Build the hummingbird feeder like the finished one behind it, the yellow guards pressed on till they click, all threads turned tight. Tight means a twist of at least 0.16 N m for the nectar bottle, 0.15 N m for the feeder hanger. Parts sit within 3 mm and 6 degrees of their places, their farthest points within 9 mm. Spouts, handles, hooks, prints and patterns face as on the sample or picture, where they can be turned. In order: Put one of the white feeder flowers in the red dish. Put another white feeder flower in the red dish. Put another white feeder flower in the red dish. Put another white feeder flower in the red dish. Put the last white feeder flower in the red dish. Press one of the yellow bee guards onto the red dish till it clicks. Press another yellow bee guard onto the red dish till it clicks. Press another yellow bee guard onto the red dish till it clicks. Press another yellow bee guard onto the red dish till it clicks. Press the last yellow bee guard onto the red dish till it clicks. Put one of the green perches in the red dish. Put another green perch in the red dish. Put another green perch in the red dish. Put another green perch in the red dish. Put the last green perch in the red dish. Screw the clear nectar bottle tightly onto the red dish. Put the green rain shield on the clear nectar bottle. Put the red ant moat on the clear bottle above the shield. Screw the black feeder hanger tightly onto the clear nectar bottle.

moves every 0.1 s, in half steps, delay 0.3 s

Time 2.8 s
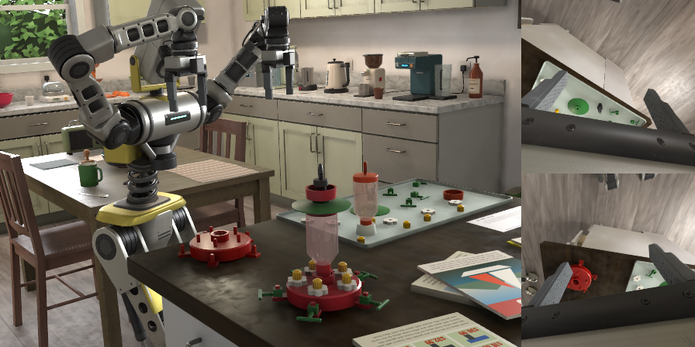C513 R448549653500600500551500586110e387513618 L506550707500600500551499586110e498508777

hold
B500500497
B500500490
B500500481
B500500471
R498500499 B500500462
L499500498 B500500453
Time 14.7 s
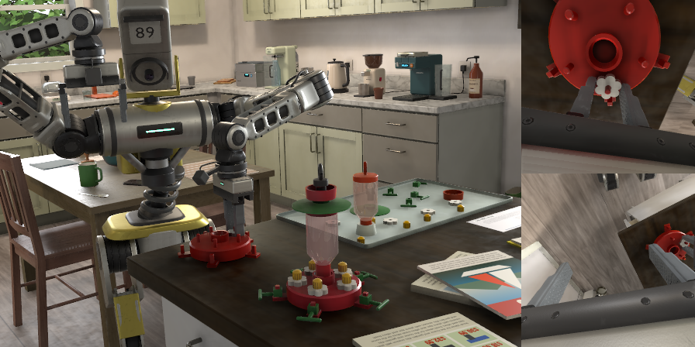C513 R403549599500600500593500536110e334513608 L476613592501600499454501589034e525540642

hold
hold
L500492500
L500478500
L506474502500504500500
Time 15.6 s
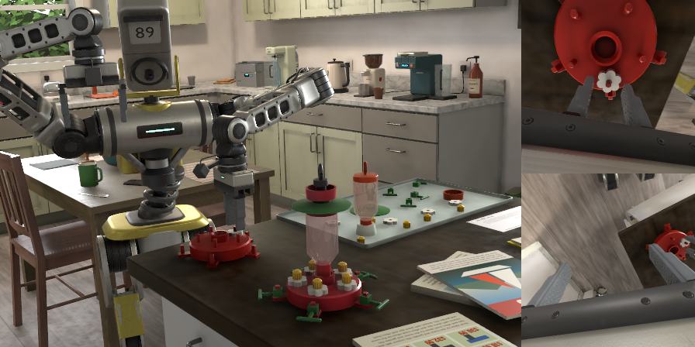C513 R403549599500600500593500536110e334513608 L477608593501600499456501590039e526538645

L580502545502534501500e547508571
L582504548500536500500
L582508548500536500500
L582510546501534498500
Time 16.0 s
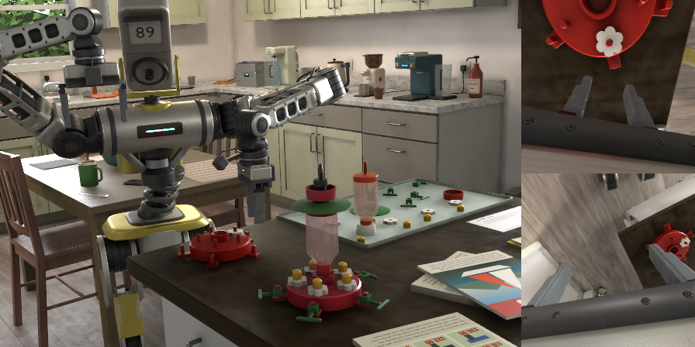C513 R403549599500600500593500537110e334513608 L492607601500600499476500597045e536540658

L582510546501534498500
L582510548500536500500
L582512548500536500500e515522574
L580514545501534498500
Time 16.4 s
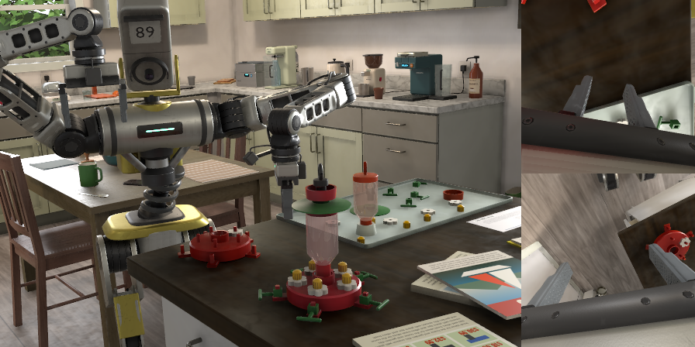C513 R403549599500600500593500536110e334513608 L510609612500600499503501600045e545546676

L575514542501532498500
L562516536501528498500
L543516524502522501500
L523512513502512501500
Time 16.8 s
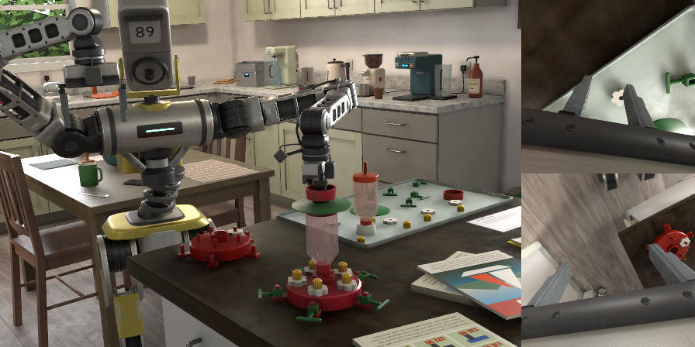C513 R403549599500600500593500536110e334513608 L528612622500600499528501596045e547551692

L509506505501504498500
hold
hold
L498512499
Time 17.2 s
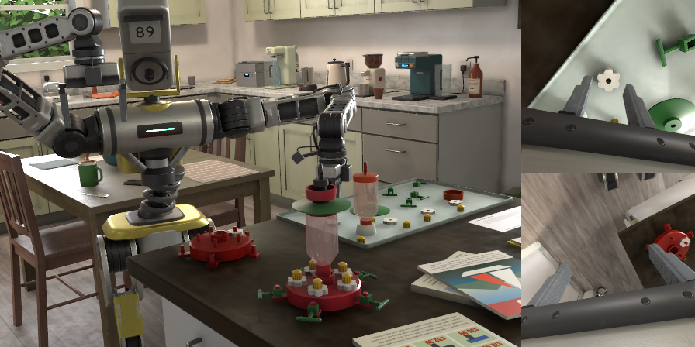C513 R403549599500600500593500536110e334513608 L534615626500600500538500592045e548554697

L498522499
L500526500
L500522500
L500514500
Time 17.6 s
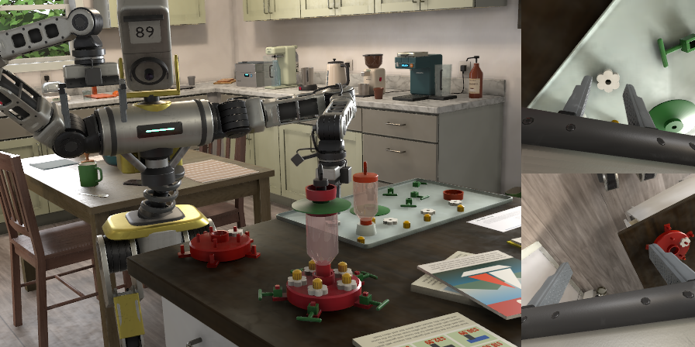C513 R403549599500600500593500536110e334513608 L534617626500600500538500592045e548554696

hold
hold
L500498500500500500485
hold
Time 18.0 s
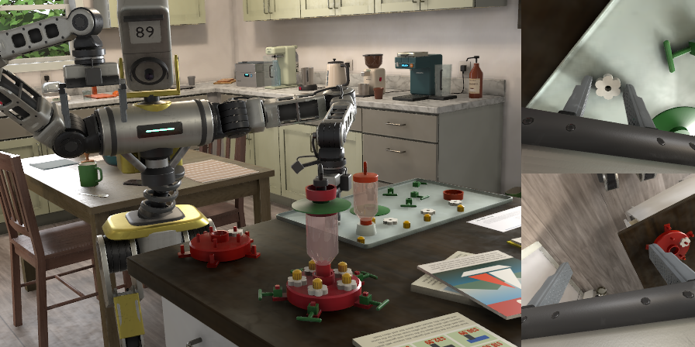C513 R403549599500600500593500536110e334513608 L534620626500600500538500592045e548555696

hold
hold
hold
L500500500500500500496
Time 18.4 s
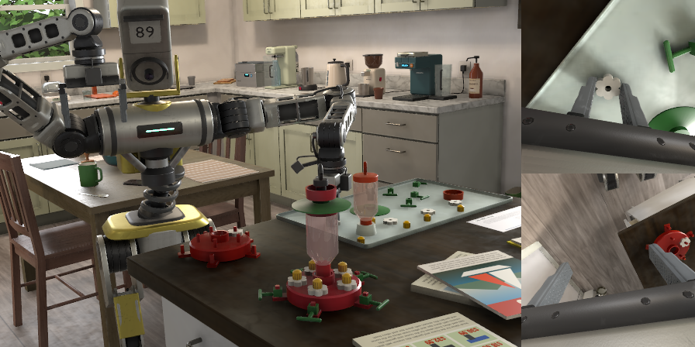C513 R403549599500600500593500536110e334513608 L534620626500600500538500592034e548555696

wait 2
L499492498
L494482494500498500500
L479478481500492500500
L460478467500486500500
L443478453500482500500e494470438
L433478444499478502500e488464423
L429480439499476502500
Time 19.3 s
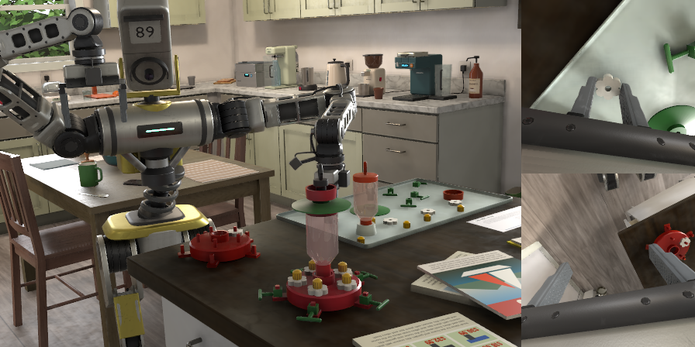C513 R403549599500600500593500536110e334513608 L531616623500600500534500594034e548553691

L425482437500476500500
L425482437500478500500
L425482437499478502500
L425484437499476502500
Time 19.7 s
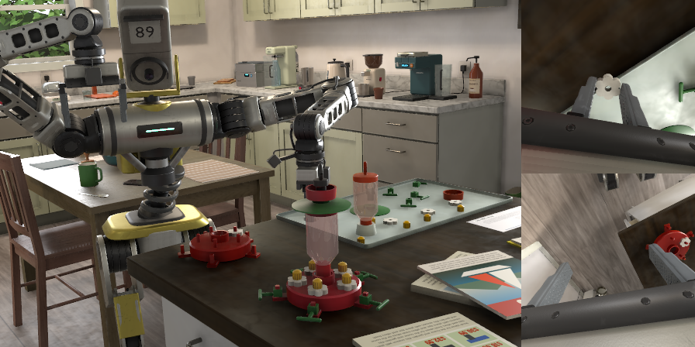C513 R403549599499600500593500536110e334513608 L516612610500600500518500598034e544546673

L425486437500476500500e453478421
L427486438500476500500e447478425
L427486438498478499500
L430490441498480499500
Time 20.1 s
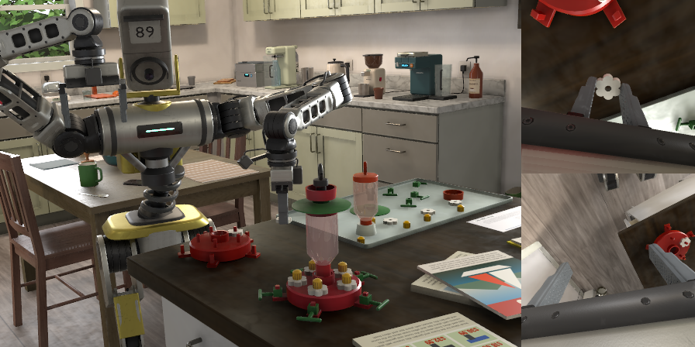C513 R403549599499600500593500536110e334513608 L499608596500600501500499600034e535541655

L439494448500480500500
L455500461499484502500
L472506477498490501500
L486506490
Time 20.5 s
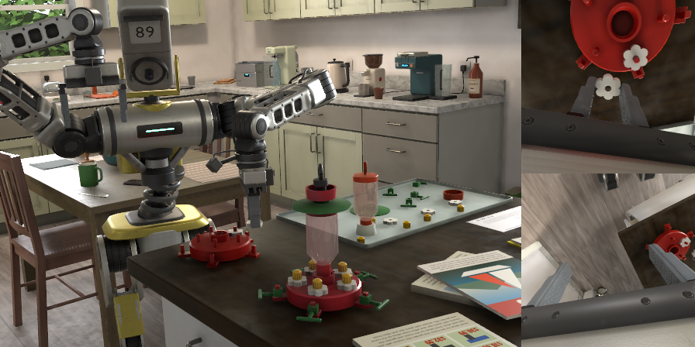C513 R403549599499600500593500536110e334513608 L483606583500600500484500599034e523539640

L497502497500500500500
hold
hold
L502508501
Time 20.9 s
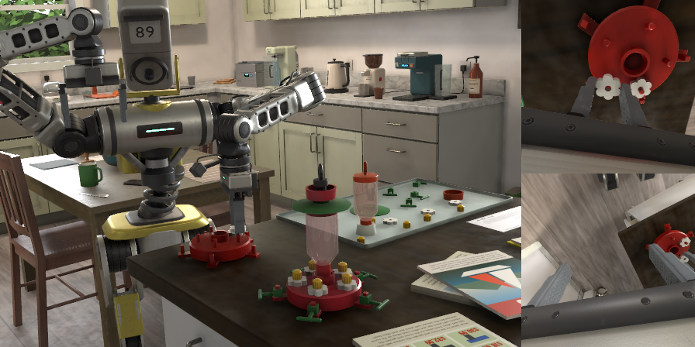C513 R403549599499600500593500536110e334513608 L478607579500600500477500597034e520540637

L502516501
L502520501
L500520500
L500520500
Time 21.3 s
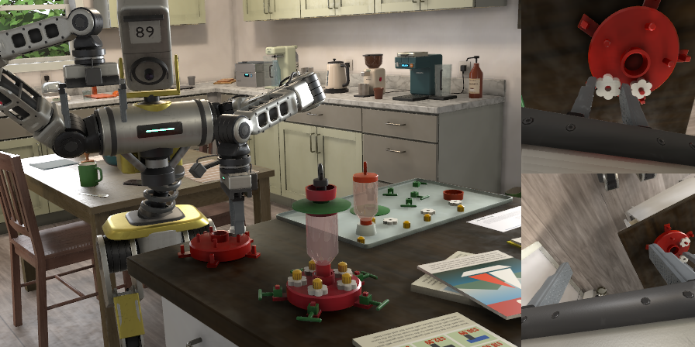C513 R403549599500600500593500536110e334513608 L478608579500600500477500597034e520541637

L500518500
L500510500
L500504500
hold
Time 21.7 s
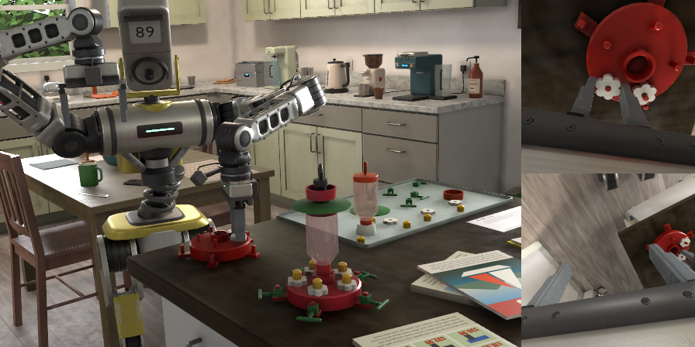C513 R403549599500600500593500536110e334513608 L478612579500600500477500597034e520543636

hold
L500500500500500500510
L500500500500500500506
hold
hold
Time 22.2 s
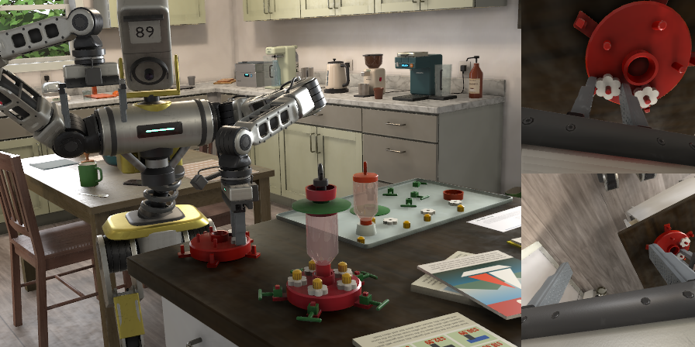C513 R403549599500600500593500536110e334513608 L478613578500600500477500597035e520543636

L500492500
L500478500
L506464506500496500500
L516458515500490500500
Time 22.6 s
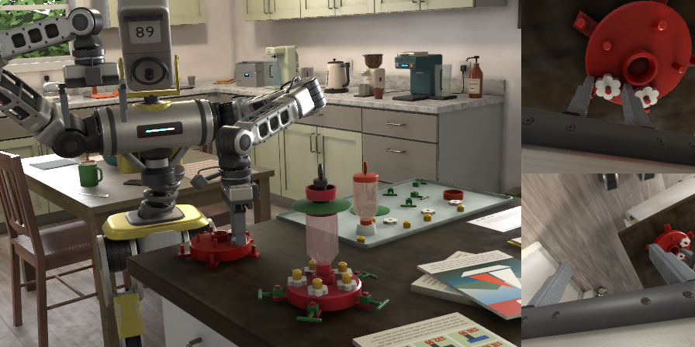C513 R403549599500600500593500536110e334513608 L478612579500600500477500597040e520543636

L531462530500482500506e526472537
L551470551500474500500e543474557
L568478567502470501500e556484571
L573486570502468501500e557492580
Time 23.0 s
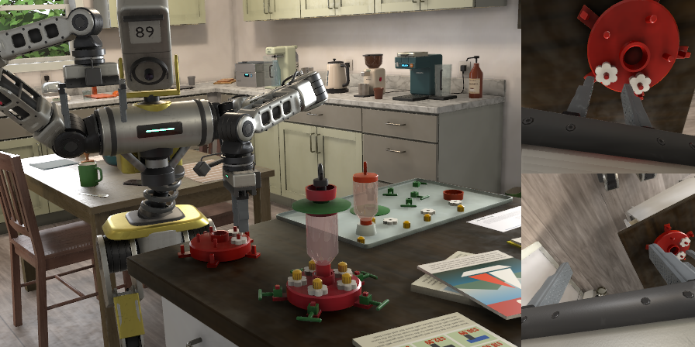C513 R403549599500600500593500536110e334513608 L482604582500600500470500595046e523538641

L573494570500468500500
L572498572500468500500
L574498573502468501500
L574498573502468499500
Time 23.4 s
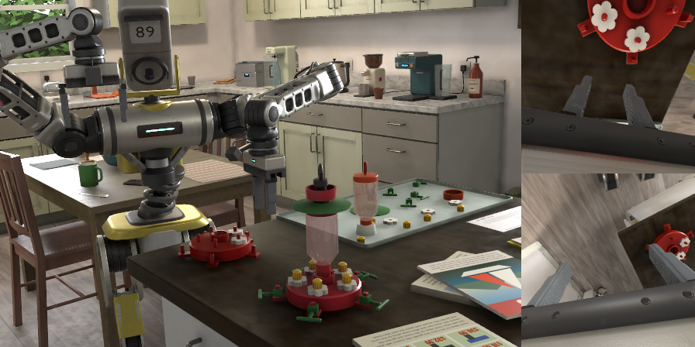C513 R403549599500600500593500536110e334513608 L497601597499600499448500586046e535536658

L575500569502468499500
L578500566500468500500e523524591
L581500562500468500500
L584500559502468499500
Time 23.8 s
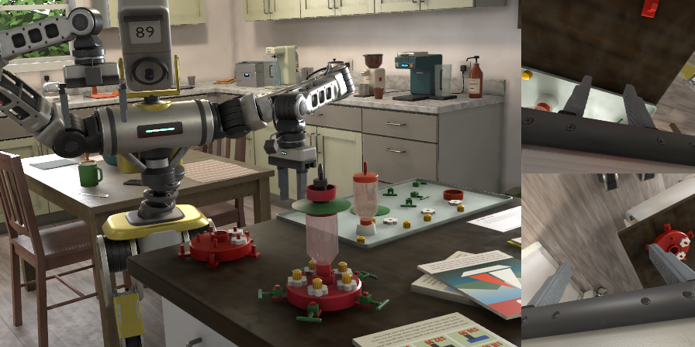C513 R403549599500600500593500536110e334513608 L514600613500600500429500570046e544541679

L587502552502468499500
L592502541500468500500
L599500526500468500500
L600500508501468498500
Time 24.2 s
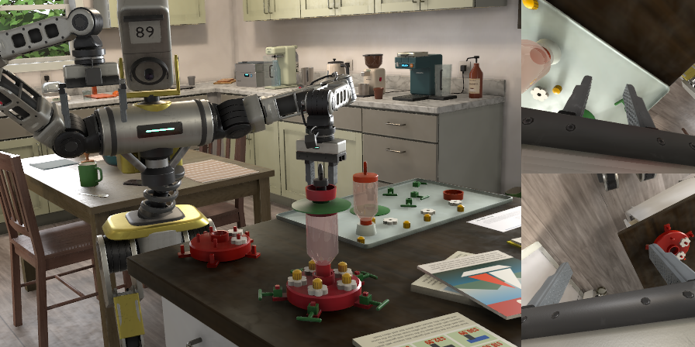C513 R403549599500600500593500536110e334513608 L532600626500600500414500551046e547549697

L600506489502468499500
L597516475502468499500e501480463
L583532473501470498500
L564550476499472498500
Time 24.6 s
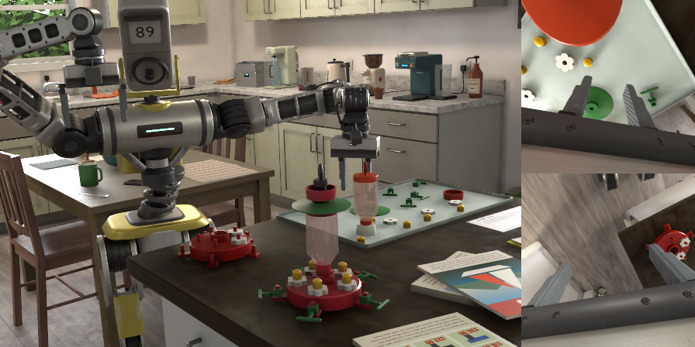C513 R403549599500600500593500536110e334513608 L554601628499600500404499528046e547552700

L540558485499476498500
L519550491501484498500e502516486
L506532495500490500500
hold
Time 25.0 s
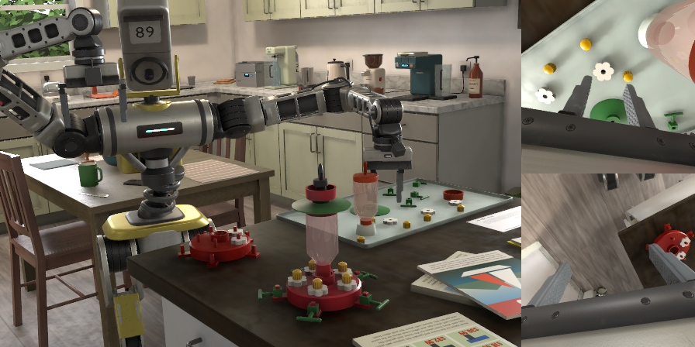C513 R403549599500600500593500536110e334513608 L568611624500600500400500507046e547551693

hold
hold
hold
L498512501
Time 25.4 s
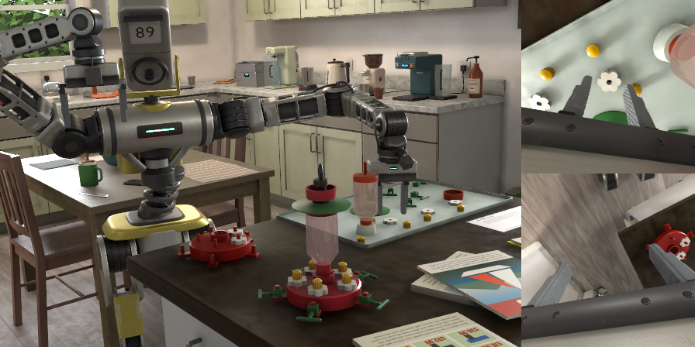C513 R403549599500600500593500536110e334513608 L569615624499600500400499502046e548552692

L497524503499502498500
L497528503
L498522501
L499514502
hold
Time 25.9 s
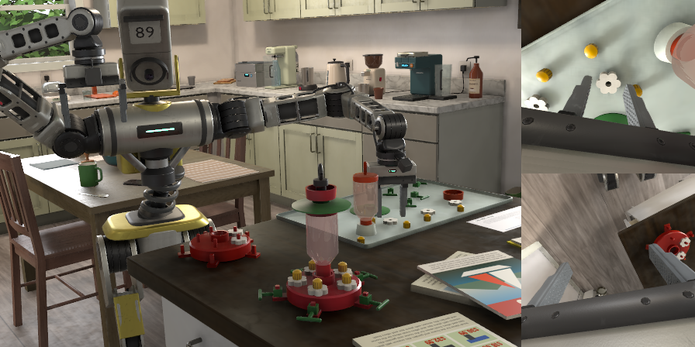C513 R403549599500600500593500536110e334513608 L569618624501600500400501503046e548553693

hold
L500498500500500500485
hold
hold
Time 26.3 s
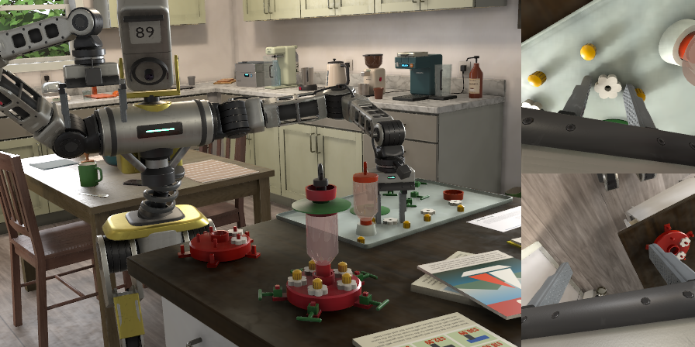C513 R403549599500600500593500536110e334513608 L569620624501600500400501503046e548554693

hold
hold
L501500498500500500496
hold
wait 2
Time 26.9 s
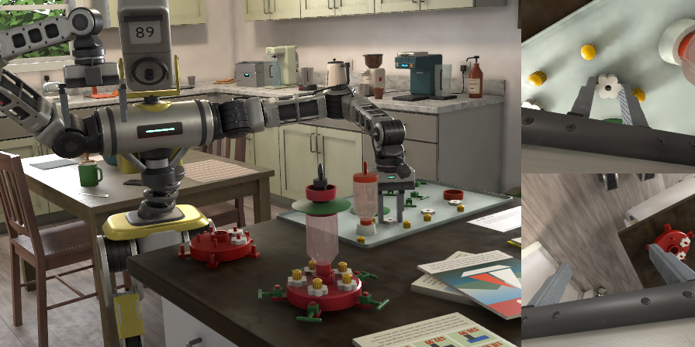C513 R403549599500600500593500536110e334513608 L569620624501600500400501503034e548554693

L498484501
L496464501500498500500
L482438499500496500500
L463424497500496500500
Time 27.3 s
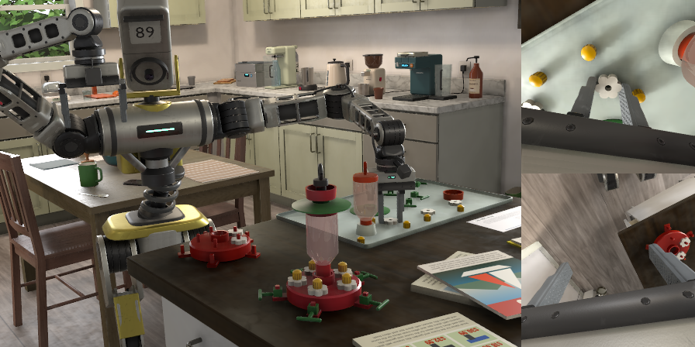C513 R403549599500600500593500536110e334513608 L568619624501600500400501503034e548554693

L438428498500496500500
L415444497502494501500
L399466494501494502500
L394482493501494502500e498484493
